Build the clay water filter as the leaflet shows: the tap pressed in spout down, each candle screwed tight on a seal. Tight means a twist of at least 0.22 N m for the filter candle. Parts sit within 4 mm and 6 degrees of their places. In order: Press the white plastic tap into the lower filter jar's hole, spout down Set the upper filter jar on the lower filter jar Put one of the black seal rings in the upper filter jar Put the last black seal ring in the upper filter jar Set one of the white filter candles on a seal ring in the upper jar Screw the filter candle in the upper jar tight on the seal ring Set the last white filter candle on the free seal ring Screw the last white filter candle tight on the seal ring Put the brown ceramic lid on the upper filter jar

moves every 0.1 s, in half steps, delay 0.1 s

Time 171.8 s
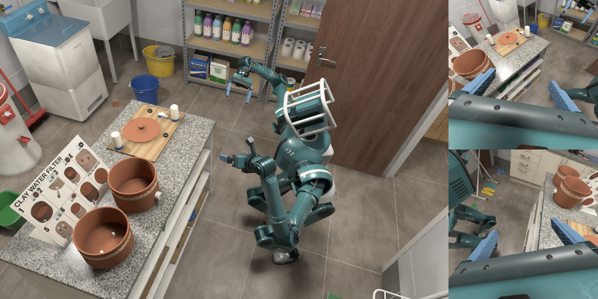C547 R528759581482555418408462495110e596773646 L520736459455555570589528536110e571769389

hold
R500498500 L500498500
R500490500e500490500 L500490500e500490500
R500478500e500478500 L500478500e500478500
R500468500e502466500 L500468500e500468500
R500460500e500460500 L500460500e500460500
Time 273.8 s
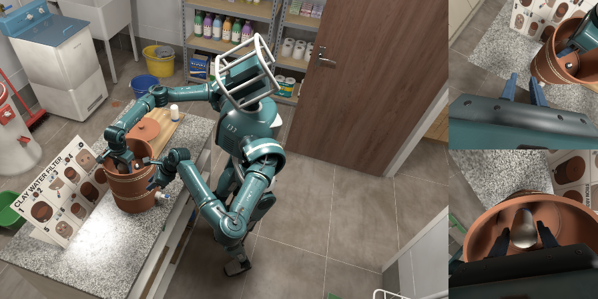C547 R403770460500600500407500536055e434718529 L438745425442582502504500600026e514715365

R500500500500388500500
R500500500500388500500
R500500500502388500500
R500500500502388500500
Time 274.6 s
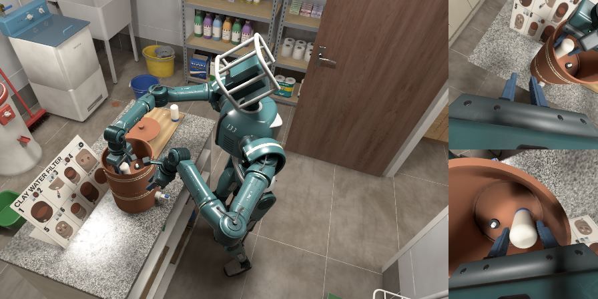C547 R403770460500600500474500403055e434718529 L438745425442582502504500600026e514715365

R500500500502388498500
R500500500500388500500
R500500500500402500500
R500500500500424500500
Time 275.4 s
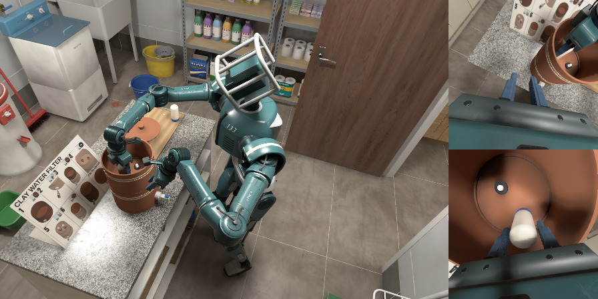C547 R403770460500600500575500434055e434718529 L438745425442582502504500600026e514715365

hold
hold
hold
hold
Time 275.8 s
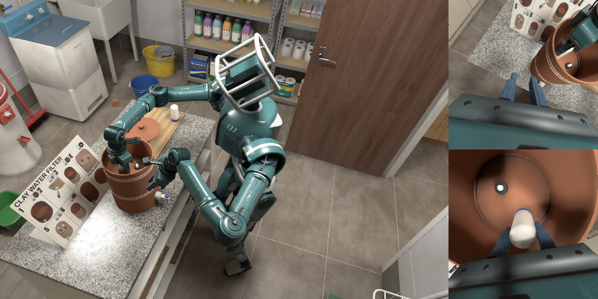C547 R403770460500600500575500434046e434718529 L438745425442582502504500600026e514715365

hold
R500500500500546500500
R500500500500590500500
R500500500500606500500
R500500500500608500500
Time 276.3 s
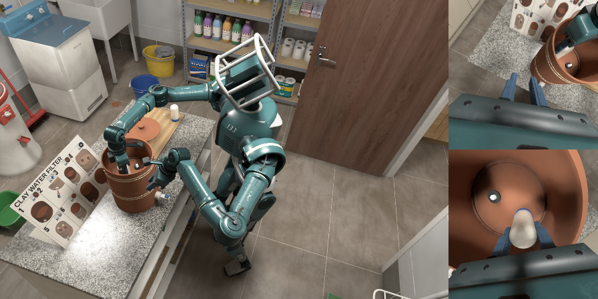C547 R403770460500600500542500409046e434718528 L438745425442582502504500600026e514715365

R500500500500608500500
R500500500500608500500
R500500500500608502500
R500500500498608502500
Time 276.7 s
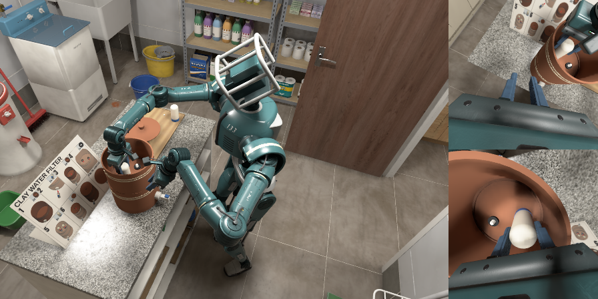C547 R403770460501600501464501407046e434718528 L438745425442582502504500600026e514715365

R500500500498608502500
R500500500498608502500
R500500500500608502500
R500500500500608502500
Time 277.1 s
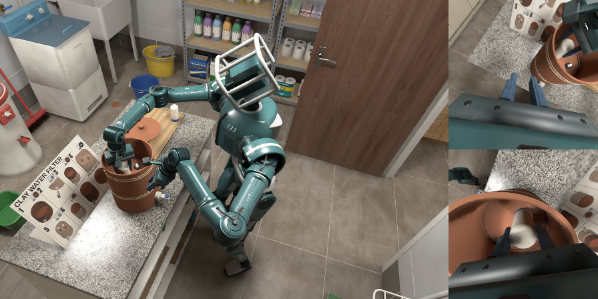C547 R403770460501600501408501461046e435718528 L438745425442582502504500600026e514715365

R500500500500608502500
R500500500499608504500
R500500502499608504500
R500500500499608504500
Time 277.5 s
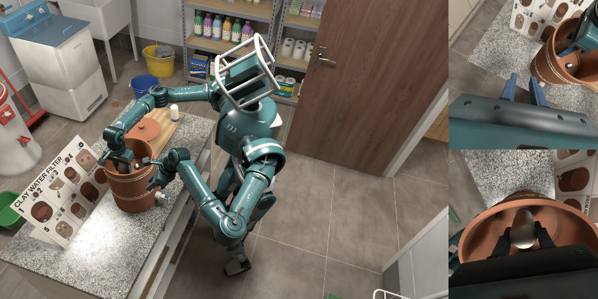C547 R403770460501600501408501539046e435718528 L438745425442582502504500600026e514715365

R500500500499608504500
R500500500499608504500
R500500500502608502500
R502500500502608502500
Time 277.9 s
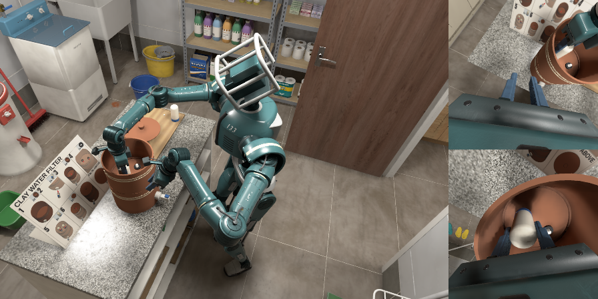C547 R403770460501600500464501593046e434719528 L438745425442582502504500600026e514715365

R502500500502608502500
R502500500502608502500
R502500500502608502500
R500500500502604502500
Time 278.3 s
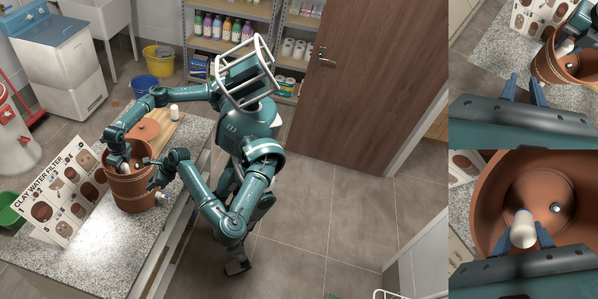C547 R403770460501600500542500591046e434719528 L438745425442582502504500600026e514715365

R500500500502590502500
R500500500502574502500
R500500500502556502500
R500500500502542500500
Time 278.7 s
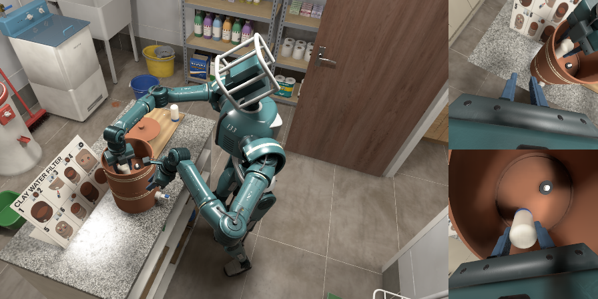C547 R403771460501600500587500549046e434719529 L438745425442582502504500600026e514715365

R500500500502532500500
R500500500502526500500
R500500500502516500500
hold
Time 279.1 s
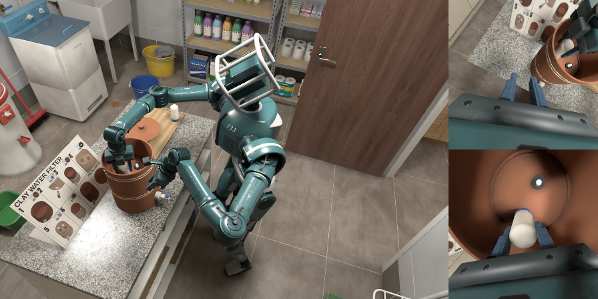C547 R403771460501600500595500530046e434719529 L438745425442582502504500600026e514715365

hold
R500500500502506500500
hold
R500500500502508500500
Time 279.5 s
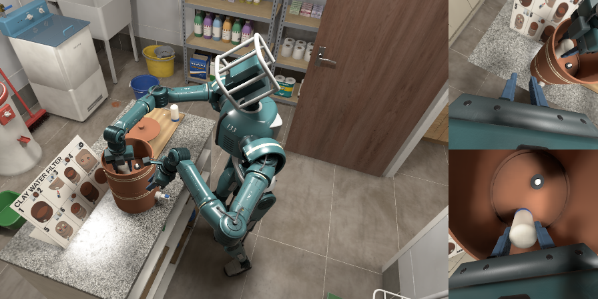C547 R403771460501600500596499528046e434719529 L438745425442582502504500600026e514715365

hold
hold
R500500500502504500515
R500500500502504500511
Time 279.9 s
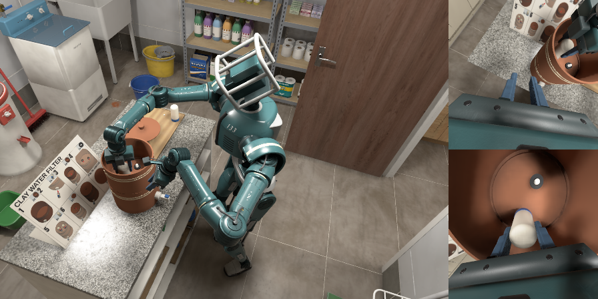C547 R403771460501600500596499526046e434719529 L438745425442582502504500600026e514715365

hold
hold
hold
hold
R500484500500496500500
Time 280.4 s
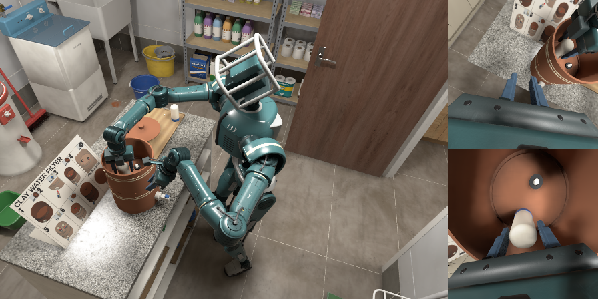C547 R403771460500600501597499525057e434719528 L438745425442582502504500600026e514715365

R502466500500490500500
R502440502500480502500
R502424509500474502509
R506422528502470502500
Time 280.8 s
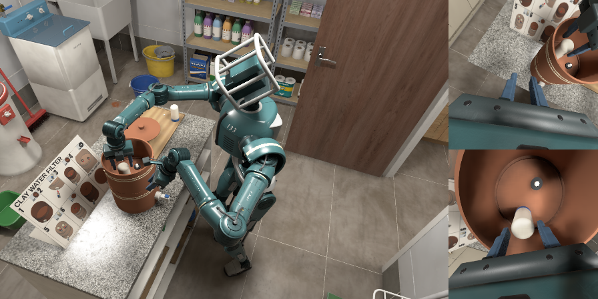C547 R403761461500600500594500535057e435716528 L438745425442582502504500600026e514715365

R514436550505472503500
R519460576507476506500
R521482596507482506500
R522496607507484506500e504488607
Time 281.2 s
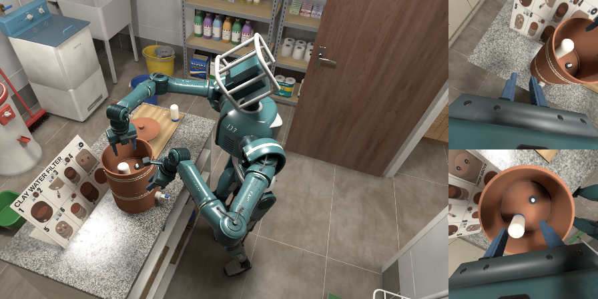C547 R406750473496600503585502552066e434709538 L438745425442582502504500600026e514715365

R524502609509486508500e514482609
R526504610509486508500e520490607
R526506608509486506500e526498601
R526510610509488506500e532506601
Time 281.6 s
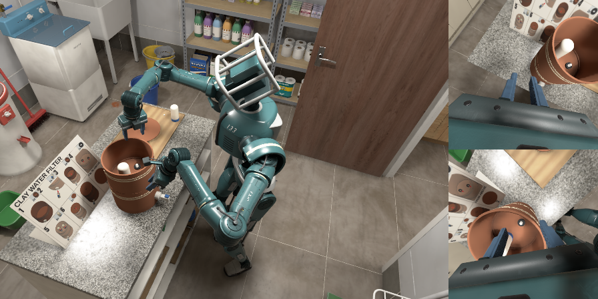C547 R411750497489599508579504562066e436707561 L438745425442582502504500600026e514715365

R526512610509488508500
R526512608509486508500
R526514608509486506500
R526516608509486506500
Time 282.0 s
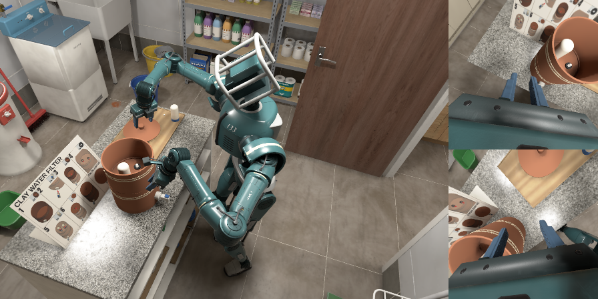C547 R416752520482598512572505570066e444709583 L438745425442582502504500600026e514715365

R527518606509488508500
R527520606507488508500
R527524604507486508500
R528528602509486506500
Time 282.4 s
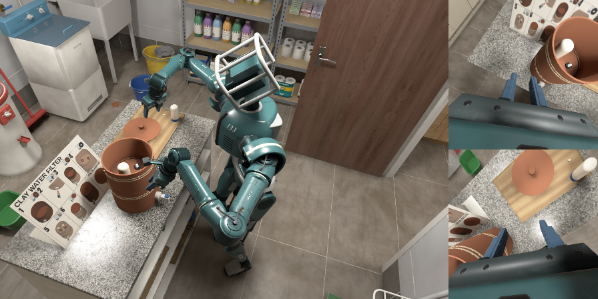C547 R422756543475596514564505577066e459713602 L438745425442582502504500600026e514715365

R528532602509488506500
R526536600507488508500
R526538600507488508500
R526542598507488508500
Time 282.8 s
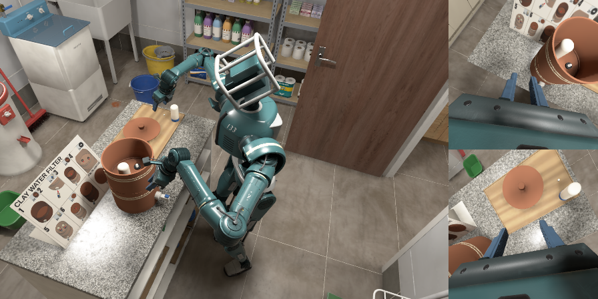C547 R427763565468593516556505583066e483719617 L438745425442582502504500600026e514715365

R525546597507490506500e625518518
R525548595507490506500e621510509
R523548593507488508500e615504498
R525550593507488508500e606498490
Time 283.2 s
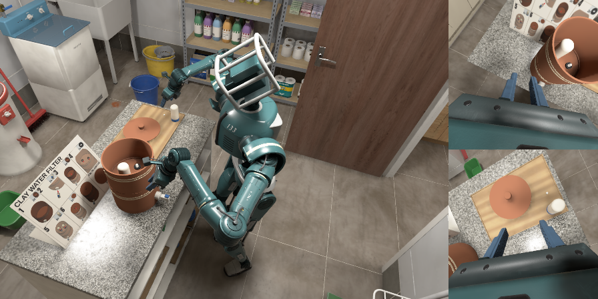C547 R433773586462591518549503587066e510722622 L438745425442582502504500600026e514715365

R524552591507490508500e591500484
R522556590507490506500
R519558584505490505500
R514562570505492505500
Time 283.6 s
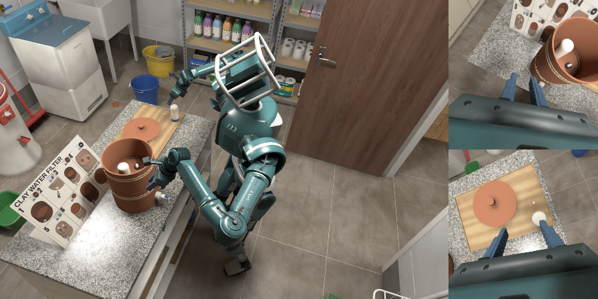C547 R437785606457588519541501591066e530721619 L438745425442582502504500600026e514714365

R505560552503494505500
R499550533
R495534515
R495516503502500500500
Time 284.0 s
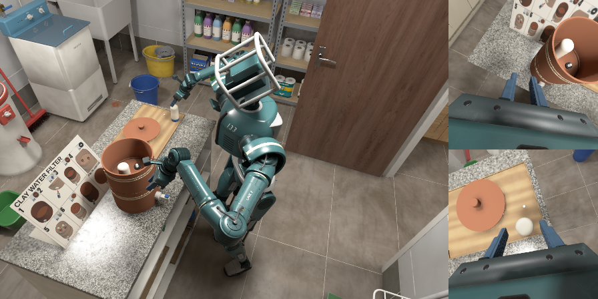C547 R438796616454587518538500593066e533721618 L438745425442582502504500600026e514715365

R498504500
hold
hold
R498510500
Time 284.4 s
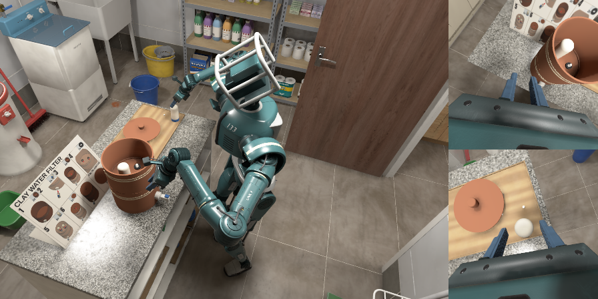C547 R438798616453586519537500593066e532722619 L438745425442582502504500600026e514715365

R496520499e493510503
R494530499e487514503
R492536500e483514505
R490536500e481514504
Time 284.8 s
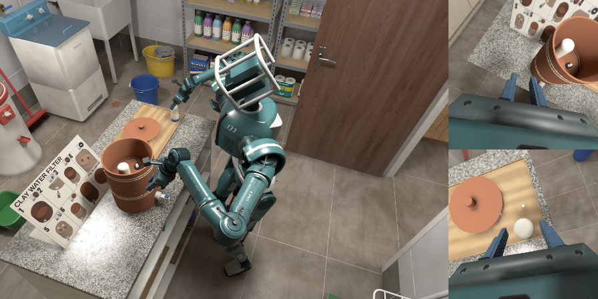C547 R437803616454587519538500593066e530724619 L438745425442582502504500600026e514715365

R493534503
R493526503
R496518501
hold
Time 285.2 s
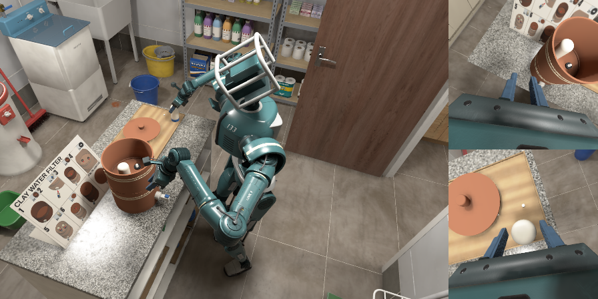C547 R436809616454586519537500593066e526726620 L438745425442582502504500600026e514715365

hold
hold
R500500500498500500470
hold
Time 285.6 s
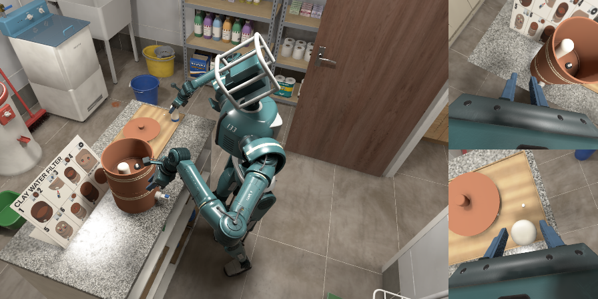C547 R435810616454587519537500593065e526726620 L438745425442582502504500600026e514715365

hold
hold
hold
hold
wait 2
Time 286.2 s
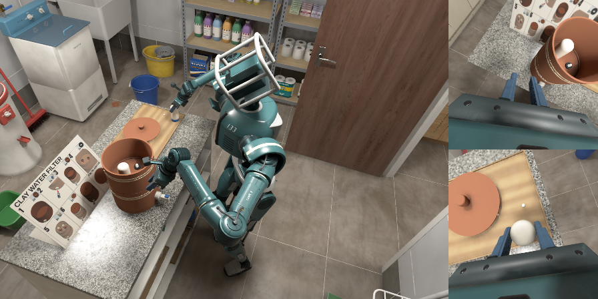C547 R435810616454587518538500593046e525726620 L438745425442582502504500600026e514715365

R500488500
R500472500
R501448496
R499428487500498500500
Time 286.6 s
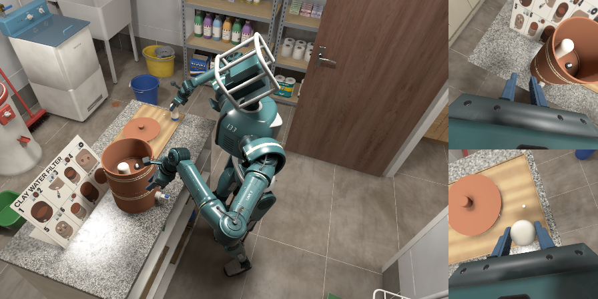C547 R435806616454587518537500593046e526725620 L438745425442582502504500600026e514715365

R494418472500492500500
R489420457500488500500e513490499
R484422441500486500500e500496502
R480424428500482502500e487496503
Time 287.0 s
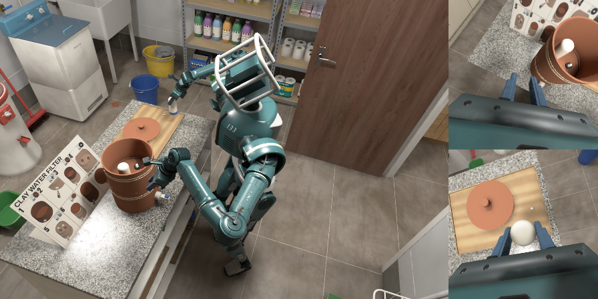C547 R434789609453587515532501595046e530721619 L438745425442582502504500600026e514715365

R480428422500480500500e476496507
R480430422500480500500e464502507
R480430420500480500500
R480432420500480502500
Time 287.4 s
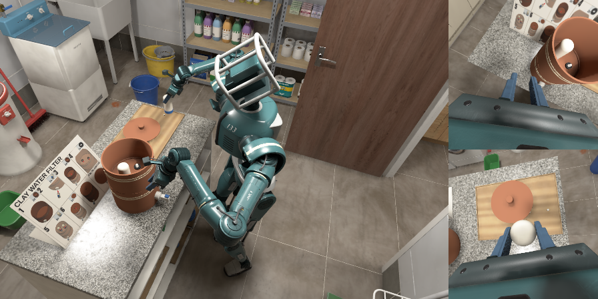C547 R430773592451587508518501598046e525721620 L438745425442582502504500600026e514715365

R480434418500478500500
R479434416500478500500
R479436414500478502500
R479440414500478502500
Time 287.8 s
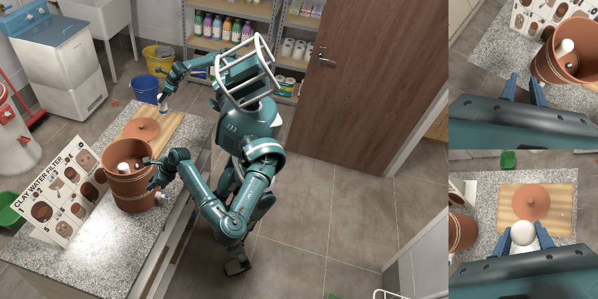C547 R425759574450587500502501600046e512720622 L438745425442582502504500600026e514715365

R480442412500478500500
R480444410500478500500
R479448408500476500500
R479450406500476500500
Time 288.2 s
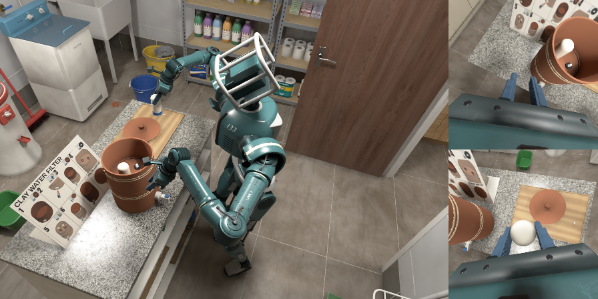C547 R421746555451587492485501599046e492719620 L438745425442582502504500600026e514715365

R479454404500476502500
R479456404500476502500
R480460402500474500500e412474445
R480462400500474500500
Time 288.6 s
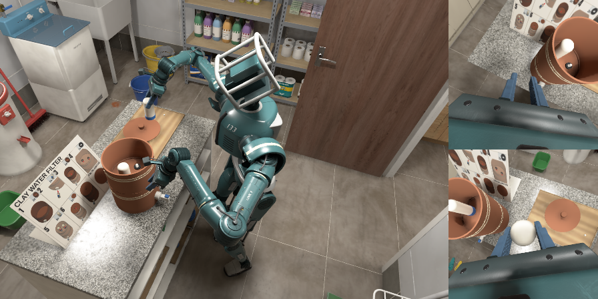C547 R417737534453587483467501594046e471715611 L438745425442582502504500600026e514715365

R481466398500474502500
R483470398500472502500
R481474396500472502500
R481478396500472500500
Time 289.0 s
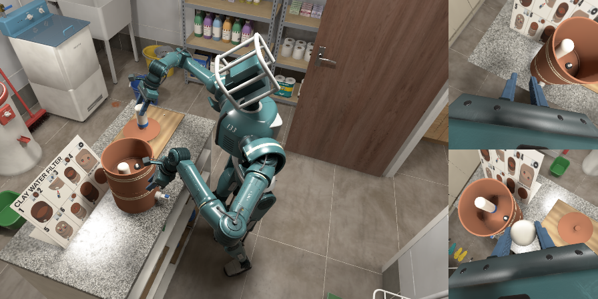C547 R413730512457587474449500586046e454710596 L438745425442582502504500600026e514715365

R481488396500470500500
R483498398498470502500e461488433
R486518411498476502500
R488538430500480502500
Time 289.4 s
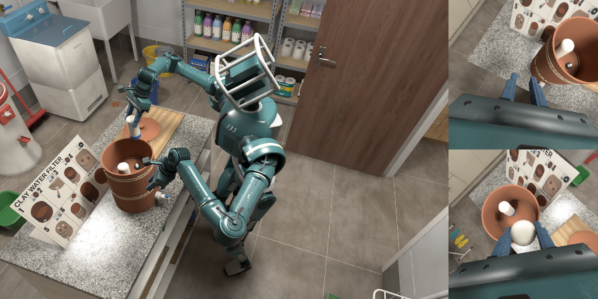C547 R409729490464587466432501573046e443707580 L438745425442582502504500600026e514715365

R491562455500486500500
R494576478
R497580493498498500500
R500578498
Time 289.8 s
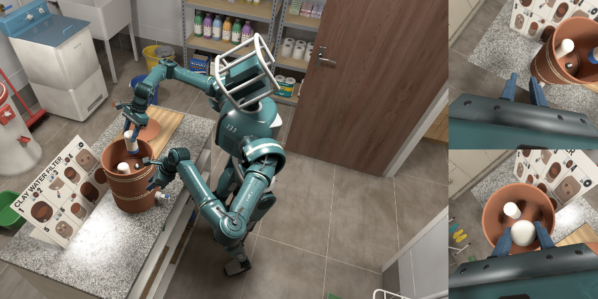C547 R408743481467587463426501567046e439711573 L438745425442582502504500600026e514715365

R502560500
R500538502
R500516502
hold
